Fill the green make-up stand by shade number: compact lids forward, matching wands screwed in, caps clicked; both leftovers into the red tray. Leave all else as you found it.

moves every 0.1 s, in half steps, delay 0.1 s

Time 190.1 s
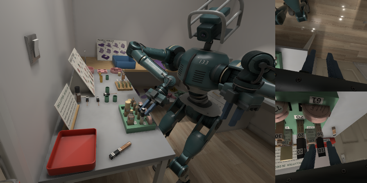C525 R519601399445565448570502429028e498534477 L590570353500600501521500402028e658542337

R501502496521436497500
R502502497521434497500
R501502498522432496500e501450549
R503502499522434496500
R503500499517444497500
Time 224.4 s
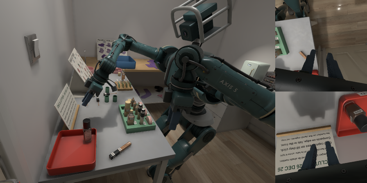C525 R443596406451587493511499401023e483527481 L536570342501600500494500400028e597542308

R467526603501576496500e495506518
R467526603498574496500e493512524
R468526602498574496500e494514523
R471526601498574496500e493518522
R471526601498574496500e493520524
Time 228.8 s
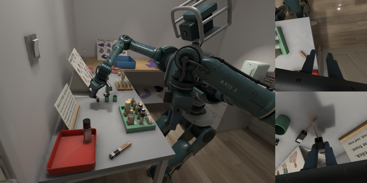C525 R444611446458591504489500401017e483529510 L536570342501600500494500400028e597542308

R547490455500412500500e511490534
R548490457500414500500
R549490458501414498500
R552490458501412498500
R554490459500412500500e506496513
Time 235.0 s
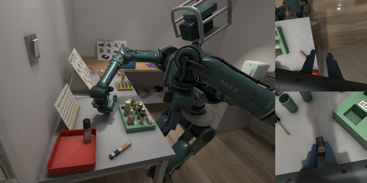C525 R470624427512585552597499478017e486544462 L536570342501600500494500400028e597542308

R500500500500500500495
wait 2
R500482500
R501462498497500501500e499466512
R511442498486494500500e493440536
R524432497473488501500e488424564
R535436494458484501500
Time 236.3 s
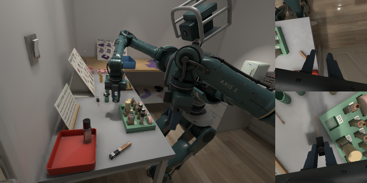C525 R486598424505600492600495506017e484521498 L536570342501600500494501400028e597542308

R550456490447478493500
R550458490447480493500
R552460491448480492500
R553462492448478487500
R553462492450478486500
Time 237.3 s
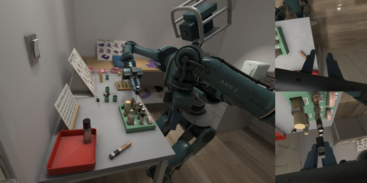C525 R511580421537555425590499544017e492545537 L536570342501600500494500400028e597542308

R510512499492494497500
R503506499
hold
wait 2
R500502500
R500504500
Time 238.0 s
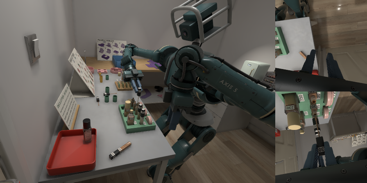C525 R512581421539553425589499545017e492547537 L536570342501600500494500400028e597542308

R500508500
R500510500
R500510500
R500510500
R500510500
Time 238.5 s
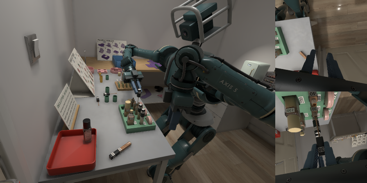C525 R512584421539553425589499545017e492549537 L536570342501600500494500400028e597542308

R500510500
R500512500
R500512500
R500512500
R500510500
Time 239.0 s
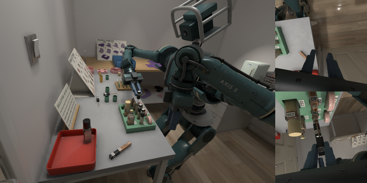C525 R512587421539553425589499545017e492550537 L536570342501600500494500400028e597542308

R500510500
R500510500
R500512500
R500512500
R500510500
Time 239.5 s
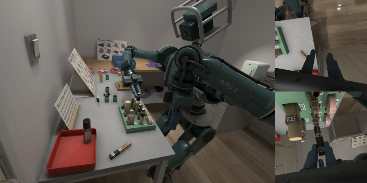C525 R512590421539553425589499545017e492552537 L536570342501600500494500400028e597542308

R500510500
R500510500
R500510500
R500510500
R500512500
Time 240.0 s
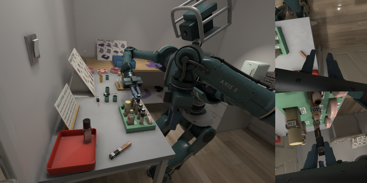C525 R512592421539553425589499545017e492553537 L536570342501600500494500400028e597542308

R500512500
R500510500
R500510500
R502512501
R502512501
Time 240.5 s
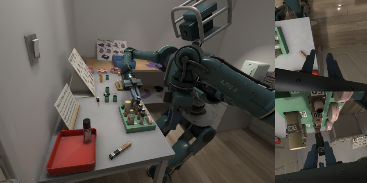C525 R512595421539553425589499545017e492555537 L536570342501600500494500400028e597542308

R500510500
hold
hold
hold
R500504500
R500506500
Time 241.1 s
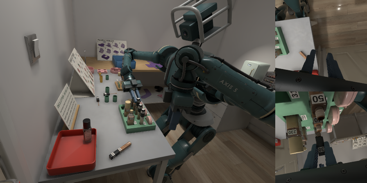C525 R512597421539553425589499545017e492555537 L536570342501600500494500400028e597542308

R500508500e498496499
R499510502
R499510502
hold
hold
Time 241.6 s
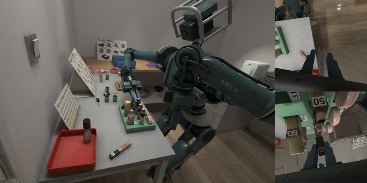C525 R512598421539552424589500545017e492555537 L536570342501600500494500400028e597542308

R500502500
R500494500
R500494500
hold
R499504502
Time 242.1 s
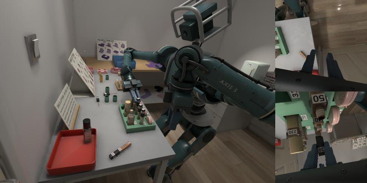C525 R512597421539553425589499546017e492554536 L536570342501600500494500400028e597542308

R499508502
R500510500
R500508500
hold
R500502500
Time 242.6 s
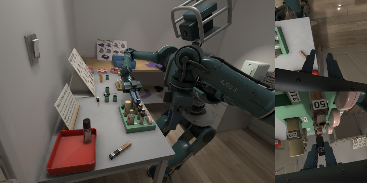C525 R512599421539553425589499545017e492555536 L536570342501600500494500400028e597542308

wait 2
R500504500
R500506500500500500511
hold
R500502500
hold
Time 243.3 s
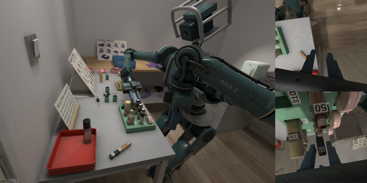C525 R512600421539553425589499545028e492556536 L536570342501600500494500400028e597542308

hold
R503500499504492505500
R503502499509480511500
R504502498517464518500
R503504499521452523500e464470435
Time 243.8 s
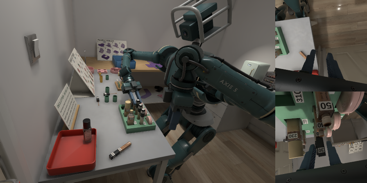C525 R513600421547563438578503562028e488554531 L536570342501600500494500400028e597542308

R503504499523446527500
R502504501524444528500
R500502500523444530500
R498502499521444531500
R499502502517442535500e487454419
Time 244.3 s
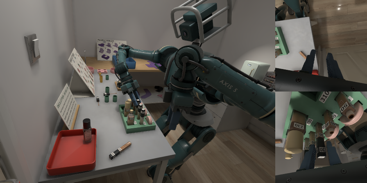C525 R513601421548585479535503594028e480545509 L536570342501600500494500400028e597542308

R499502502511440538500
R499500502504438541500
R499500502500438543500
R499500502497436544500e506458456
R497500501496438543500
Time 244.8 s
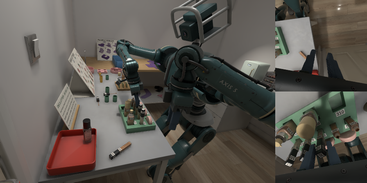C525 R513601421515599500475504597028e480534493 L536570342501600500494500400028e597542308

R498498499497452534500
R498498499499468523485
R498500499499484512500
hold
hold
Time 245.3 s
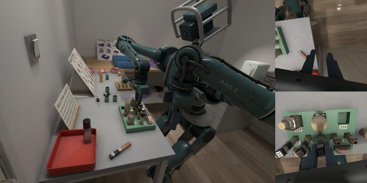C525 R513601421500600500455500589017e482530488 L536570342501600500494500400028e597542308

R500500500501504498500
R500500500501524498495
R500500500500550500500e502488501
R500500500500576500500
R502500501500594500500
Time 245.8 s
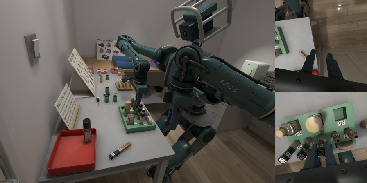C525 R512601421501600500488500599017e482528488 L536570342501600500494500400028e597542308

R500500500500604500500e504486498
R500500500500606500500
R501500498500606500500
R501500498500606500500e505484496
R500500500500606500500
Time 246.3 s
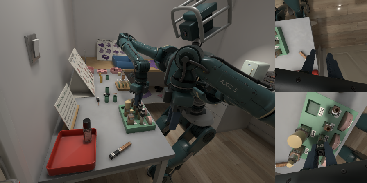C525 R513601421501600500576499565017e483525487 L536570342501600500494500400028e597542308

R500500500500608500500e507480497
R500500500500606500500
R500500500500606500500e508480496
R500500500500606500500
R500500500500606500500
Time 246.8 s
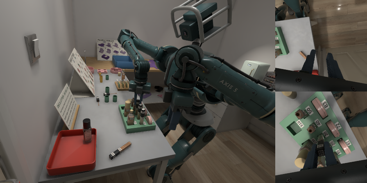C525 R513601421501600500596499472017e485520486 L536570342501600500494500400028e597542308

R500500500500606500500e511478495
R500500500500608500500
R500500500499606502500
R500500500499606502500e513474492
R498500499500606500500
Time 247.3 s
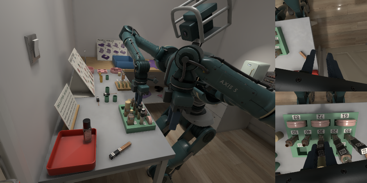C525 R513601421501600500519500402017e488514484 L536570342501600500494500400028e597542308

R498500499500606500500e516474491
R500500500500606500500
R500500500499604502500
R500500500499586502500e517474489
R500500500500564500511
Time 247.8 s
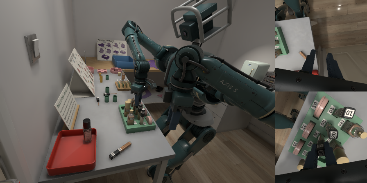C525 R513601421501600500436500423018e492507482 L536570342501600500494500400028e597542308

R498500499500536500500
hold
hold
R502500501500496500500
R502500501500476500500
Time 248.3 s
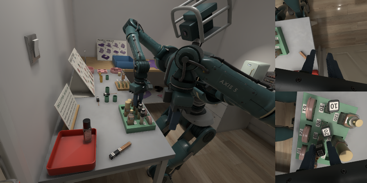C525 R513601421501600500430500428028e493506482 L536570342501600500494500400028e597542308

R500500500500450500500
R500500500500424500500e488518507
R500500500500406500500
R500500500500398500500
R500500500500396500500e484526509
